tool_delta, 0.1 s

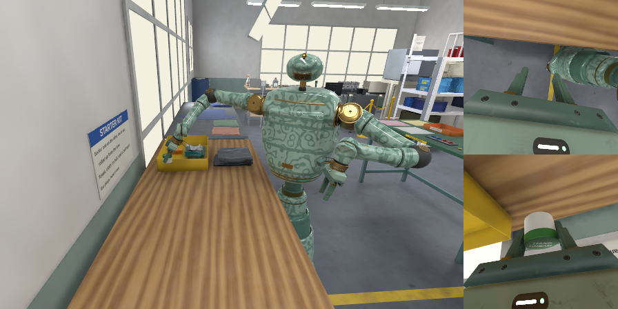R -382 577 1400, -50 86 -2, 1 -2 -100, 55. L 397 519 913, -27 96 2, 5 -1 100, 50. Base. Camera 1518, 1 36 93, 100 -2 0

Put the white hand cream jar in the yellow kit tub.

R500490499501500501490 L500500500 B500500500
